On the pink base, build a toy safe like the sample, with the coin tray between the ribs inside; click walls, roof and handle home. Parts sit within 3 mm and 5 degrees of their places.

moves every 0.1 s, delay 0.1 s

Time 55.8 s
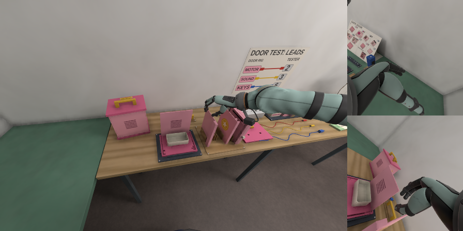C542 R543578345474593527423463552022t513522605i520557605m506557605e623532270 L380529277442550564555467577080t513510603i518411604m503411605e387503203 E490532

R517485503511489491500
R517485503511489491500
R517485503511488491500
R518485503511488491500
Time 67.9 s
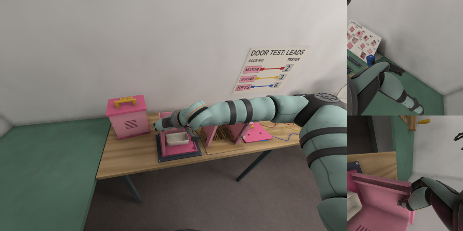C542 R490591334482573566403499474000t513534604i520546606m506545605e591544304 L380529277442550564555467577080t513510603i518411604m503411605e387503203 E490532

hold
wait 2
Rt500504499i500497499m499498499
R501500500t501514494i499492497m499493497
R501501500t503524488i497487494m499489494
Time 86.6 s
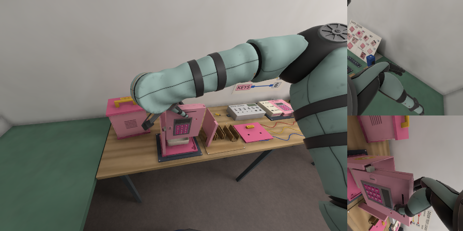C542 R512567329567574511478505597024t515520605i520558605m506557605e561513303 L380529277442550564555467577080t513510603i518411604m503411605e388502203 E490532

R500525499
R501526499
R501527499
R500526499499499500500
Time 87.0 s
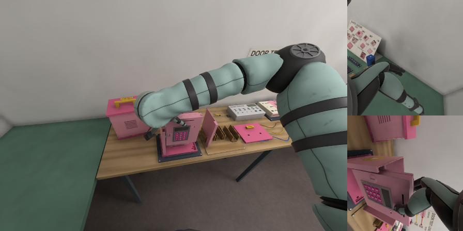C542 R512579330567574511478505598024t515520605i520558605m506557605e559520307 L380530277442550564555467577080t513510603i518411604m503411605e387503203 E490532

R500521499
R500517499
R500510499
R501504499
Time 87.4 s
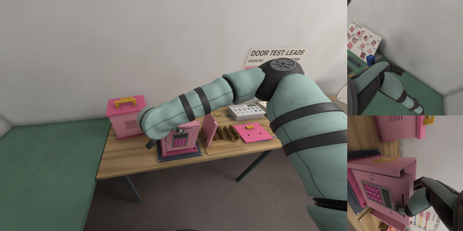C542 R512589330567574511478506597024t515520605i520558605m506557605e557527309 L380530277442550564555467577080t513510603i518411604m503411605e387503203 E490532

hold
hold
hold
R501499499
R501500499
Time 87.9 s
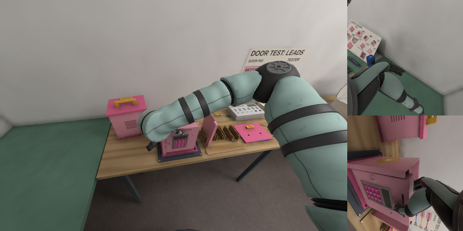C542 R512591330567574511478506597024t515520605i520558605m506557605e557528309 L380530277442550564555467577080t513510603i518411604m503411605e387503203 E490532

R501501499e501507502
R501501499
hold
hold
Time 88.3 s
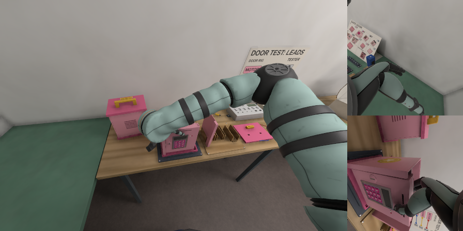C542 R512592329567574511478506597024t515520605i520558605m506557605e557529310 L380529277442551564555467577080t513510603i518411604m503411605e388503203 E490532

hold
R500499499
R500500499
R501501499
R501501498
R501501498
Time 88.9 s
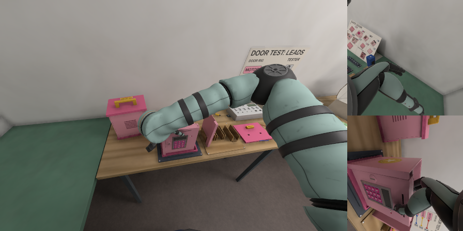C542 R512592330567574511478506597024t515520605i520558605m506557605e557530310 L380529277442550564555467577080t513510603i518411604m503411605e388503203 E490532

R501500499
hold
R501499499
hold
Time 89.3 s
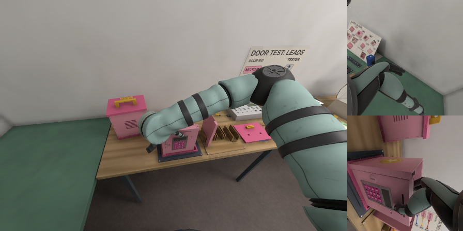C542 R512593329567574511478506597024t515520605i520558605m506557605e556530310 L380529277442550564555467577080t513510603i518411604m503411605e388503203 E490532

hold
hold
R501499499
hold
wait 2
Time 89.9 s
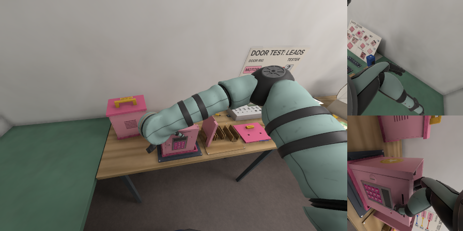C542 R511594329567574511478506597025t515520605i520558605m506557605e556530310 L380529277442550564555467577080t513510603i518411604m503411605e388503203 E490532

R501499499t500510498i499495499m500495499
Rt499500500i500499500m500499500
Rt500499500i500501500m500501500
Rt500499500i500502500m500502500
Rt500499500i500503500m500503500
Rt500498500i500503500m500503500
Rt499494500i500506500m500507500
Ri500504500
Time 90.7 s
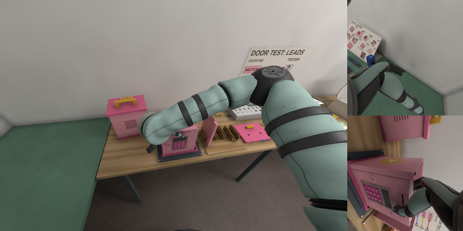C542 R511594329567574511478506597031t515517605i520561605m506561606e556530310 L380529277442550564555467577080t513510603i518411604m503411605e388503203 E490532

Rt498497500i500503500
Rm499501500
hold
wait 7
R501490499t500506500i500495500m500494500
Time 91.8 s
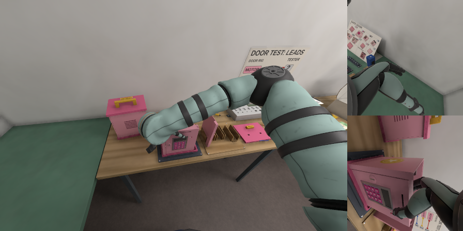C542 R511594329567574511478506597040t513513605i520565605m505566606e556530310 L380529277442550564555467577080t513510603i518411604m503411605e388503203 E490532

R501480499
R503472500500498500500t500506500i500495500m500494500
R506469501500494500500t500506500i500495500m500495500
R510477503500490501500t500505499i500498500m500497499e528504500
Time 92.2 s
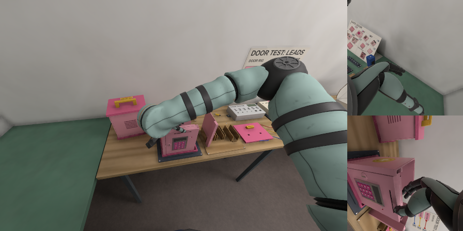C542 R512585330566574513475506597029t513518605i520560605m505560606e558525309 L380529277442550564555467577080t513510603i518411604m503411605e388503203 E490532

R514488505499486502500t500503500i500498500m500498500e536518502
R517495507499484501500i500498500e540524501
R518498507499483501500e540526498
R517499507499482502500i500499500
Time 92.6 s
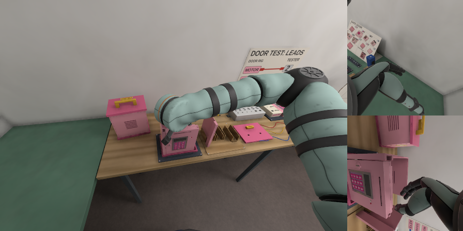C542 R517581333560575526454506589022t513522605i520557605m505557606e572530308 L380530277442550564555467577080t513510603i518411604m503411605e387503203 E490532

R517499507499482502500
R518499507499482501500
R518500506499482501500
R517499507500482501500
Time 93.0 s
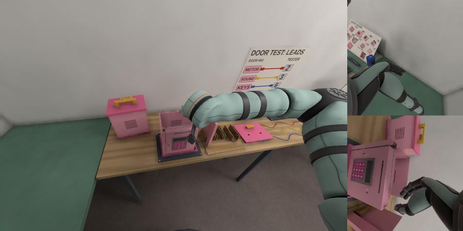C542 R524580337549578540432506573022t513522605i520557605m505557606e591540304 L380529277442550564555467577080t513510603i518411604m503411605e387503203 E490532

R517499507499482501500
R517500507499482502500
R517499508499482502500
R517499507499482502500
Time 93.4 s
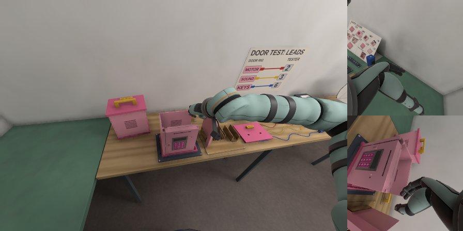C542 R531581340535579550414505551022t513522605i520557605m505557606e606544295 L380529277442550564555467577080t513510603i518411604m503411605e387503203 E490532

R517499507499482502500
R517499508499481501500
R517499508499481501500
R517499508499482502500
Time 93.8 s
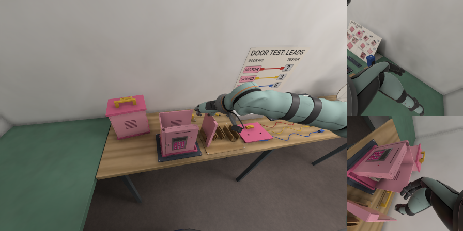C542 R538581345518581556403504525022t513522605i520557605m505557606e617543284 L380529277442550564555467577080t513510603i518411604m503411605e387503203 E490532

R517499508499482502500
R517500508499482502500
R516502508499483501500
R514505508500484501500
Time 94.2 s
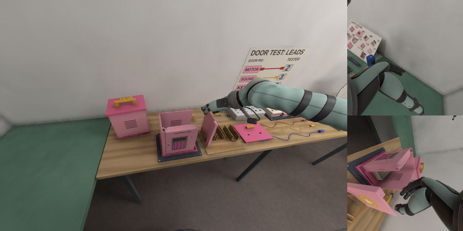C542 R545581348500582557400501499022t513522605i520557605m505557606e621542277 L380529277442550564555467577080t513510603i518411604m503411605e387503203 E490532

R512510506500486501500
R507517503500491501500
R502521500
R500517499
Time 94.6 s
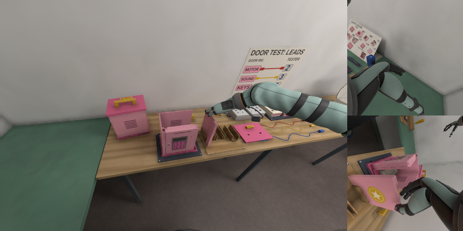C542 R548588351489582556402500482022t513522605i520557605m505557606e622546277 L380529277442550564555467577080t513510603i518411604m503411605e387503203 E490532

R500511498
R500505498
hold
hold
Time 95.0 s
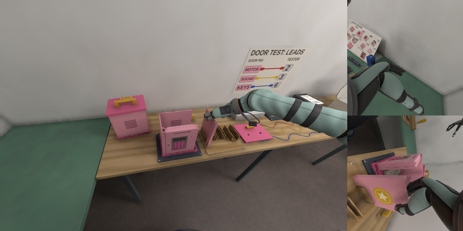C542 R548593351489582556402500482022t513522605i520557605m505557606e622549277 L380529277442550564555467577080t513510603i518411604m503411605e387503203 E490532

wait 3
R499498499
hold
R499498499
hold
hold
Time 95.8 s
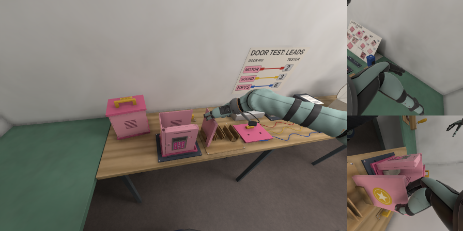C542 R548592351490582556402500482022t513522605i520557605m505557606e622549277 L380529277442550564555467577080t513510603i518411604m503411605e387503203 E490532

Rt499505500i500497500m500497500
Rt499507500i500495500m500494500
Ri500495500
Rt500507500i500494500m500494500
Rt500506500i500494500m500494500
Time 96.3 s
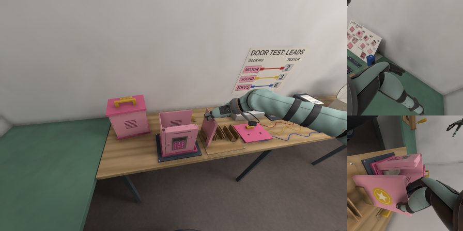C542 R548592351490582556402500482011t512528605i520552605m505552606e622549277 L380529277442550564555467577080t513510603i518411604m503411605e387503203 E490532

Rt500506500i500494500m500494500
Rt500506499i500494499m500494499
Rt500504499i500494499m500494499
Rt501507498i499498499m500498498
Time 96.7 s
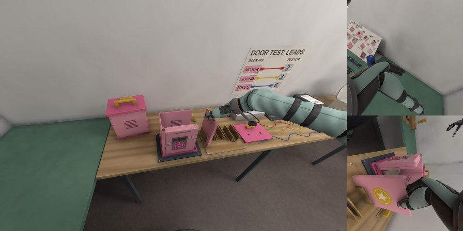C542 R548592351490582556402500482001t512532605i520546606m505546606e622549277 L380529277442550564555467577080t513510603i518411604m503411605e387503203 E490532

Rt501512496i499497499m500496498
Rt502516494i498496498m500495497
Ri499494498
Rm499493497
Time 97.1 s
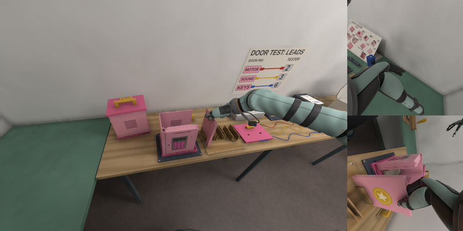C542 R548592351490582556402500482000t513534605i520546606m506546606e622549277 L380529277442550564555467577080t513510603i518411604m503411605e387503203 E490532

Ri499493497
Ri498493497
hold
hold
hold
Rt502514495
Rt503513495
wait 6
R500490499
R500481498
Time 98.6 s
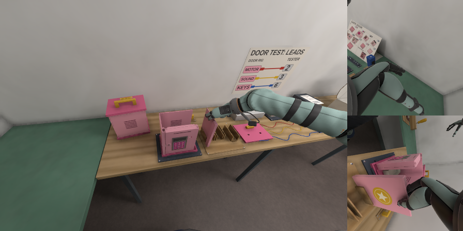C542 R548592351490582556402500482000t513534605i520546605m505546606e622549277 L380529277442550564555467577080t513510603i518411604m503411605e387503203 E490532

R498470498
R493464496
R482473491
R471487488
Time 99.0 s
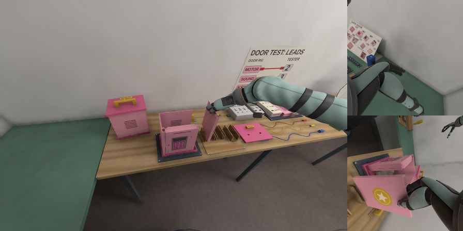C542 R546580350490582556402500482000t513534605i520546605m505546606e622545277 L380529277442550564555467577080t513510603i518411604m503411605e387503203 E490532

R471502489e492502512
R478513491e494503509
R488513494e496505506
R497508496
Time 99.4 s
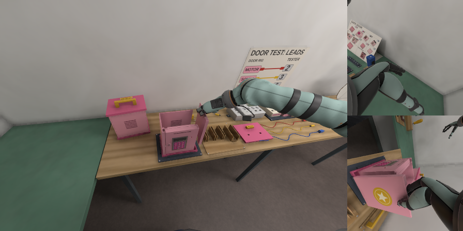C542 R535582346490582556402500482000t513534605i520546605m505545606e619545281 L380529277442550564555467577080t513510603i518411604m503411605e387503203 E490532

R501503498
hold
R500499499
hold
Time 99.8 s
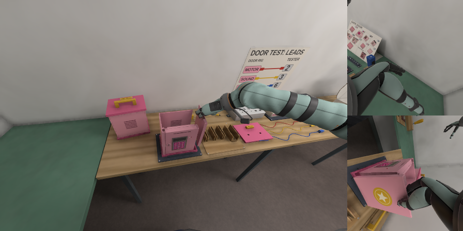C542 R535584346490582556402500482000t513534605i520546605m505545606e619546282 L380529277442550564555467577080t513510603i518411604m503411605e387503203 E490532

hold
hold
R498499498500499500500
R495500498499498500500
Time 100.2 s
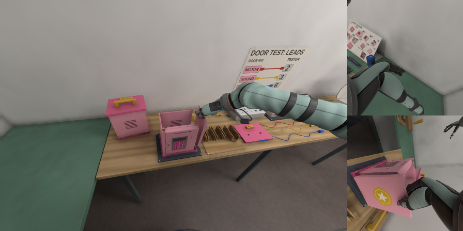C542 R535584345489582556402500482000t513534605i520546605m505545606e619546282 L380529277442550564555467577080t513510603i518411604m503411605e387503203 E490532

R492502498498497500500
R490504498498496500500
R491505498499496500500
R494504498499497500500
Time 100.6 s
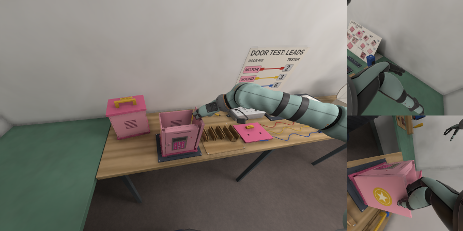C542 R531586345487583554403499477000t513534605i520546605m505545606e617548284 L380529277442550564555467577080t513510603i518411604m503411605e387503203 E490532

R497503498
hold
R501500498
hold
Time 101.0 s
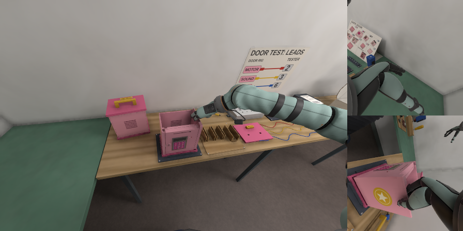C542 R530588345486584553403499475000t513534605i520546605m505545606e616549286 L380529277442550564555467577080t513510603i518411604m503411605e387503203 E490532

hold
hold
R499499499
hold
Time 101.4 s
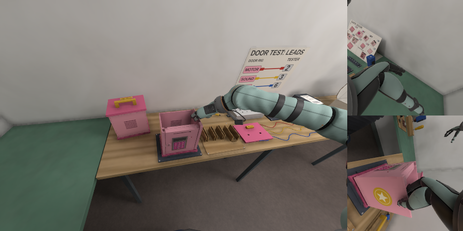C542 R530588345486584553403499475000t513534605i520546605m505545606e616549285 L380529277442550564555467577080t513510603i518411604m503411605e387503203 E490532

R500500499
R500501499
R500502499
R501502499
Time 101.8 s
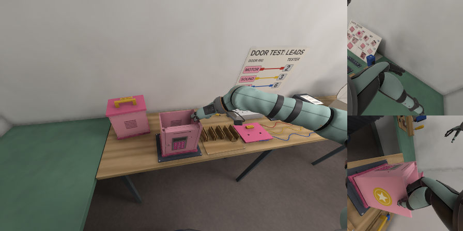C542 R529589345486584553403499475000t513534605i520546605m505545606e616550286 L380529277442550564555467577080t513510603i518411604m503411605e387503203 E490532

R501501499
R500500499
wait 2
Rt500505498i500498499m500497498
Rt501516494i498493497m500493496
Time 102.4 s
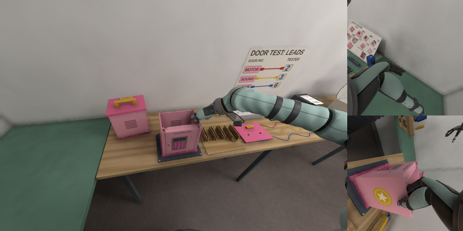C542 R530590345486584553403499475000t513534605i520546605m505545606e616550286 L380529277442550564555467577080t513510603i518411604m503411605e387503203 E490532

R500501499t503526488i497488495m499488494
R500502499t504529485i497486494m499487493
R500503500
R500505500m500486492
R501506500
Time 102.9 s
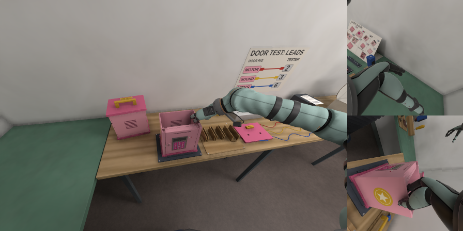C542 R529591345486584553403499475000t512535605i521545605m502545605e616551286 L380529277442550564555467577080t513510603i518411604m503411605e387503204 E490532

R501508500m502487493
R501509500
R501510500
hold
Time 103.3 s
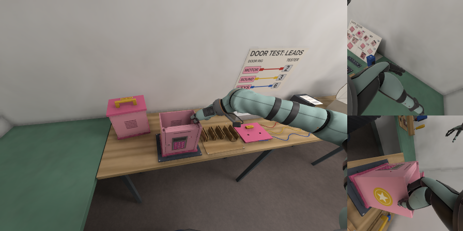C542 R530591346485583553403499475000t512534605i522545605m504544605e616551287 L380530278442550564555467577080t513510603i518411604m503411605e387503204 E490532

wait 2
R501508502
R501506501
R501504501
R501502501
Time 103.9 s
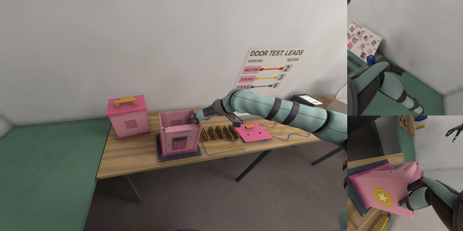C542 R530591345485583553403499475000t512534605i522545605m502544605e616551287 L380530278442550564555467577080t513510603i518411604m503411605e387503205 E490532

R501501500
hold
hold
R501501500t503526487i495490495m502489494
Rt502521491i496492497m502492496
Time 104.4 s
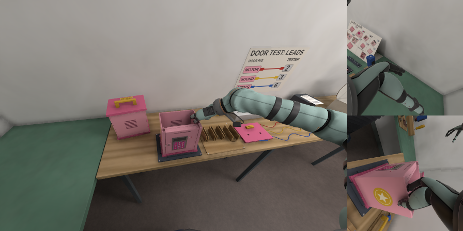C542 R530591345486584553403499475000t512534605i522545605m502544605e616551286 L380529277442550564555467577080t513510603i518411604m503411605e387503204 E490532

Rt502517493i497494497m502493496
R500500500t502514495i499495498m503494497
R500500500t501511496i499495498m501494497
Rt501510497i499496499m500495498
Rt501509497
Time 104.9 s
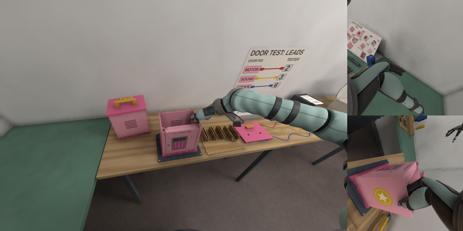C542 R530591345486584553403499475000t512534605i520546606m505545605e616551286 L380529277442550564555467577080t513510603i518411604m503411605e387503204 E490532

Rt500508497i499496499
Ri499497499m500496498
R500500500t500508498
R500499499t500507498
Ri500497499
hold
hold
R500498499
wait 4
R500500499t500504499i500499499m500498499
R501500500t500499500i500501500m500501500
R501500500
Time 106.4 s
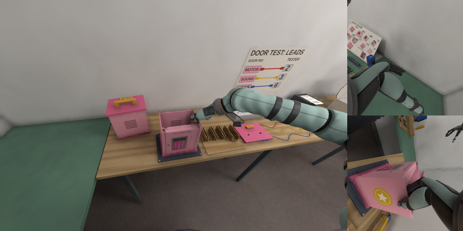C542 R529591345486584553403499475000t512533605i521546605m505545605e616551286 L380529277442550564555467577080t513510603i518411604m503411605e387503203 E490532

Rt500498500i500502500m500502500
Rt500497500i500502500m500502500
Rt500496500i500504500m500503500
R500499499t500491500i500508500m500508500
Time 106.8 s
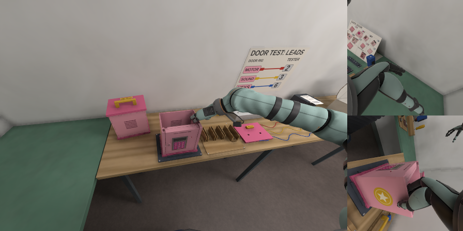C542 R530591345486584553403499475004t512531605i521549605m505548606e616551286 L380529277442550564555467577080t513510603i518411604m503411605e387503203 E490532

Rt500491500m500508500
Ri499505500
Rt501497500
hold
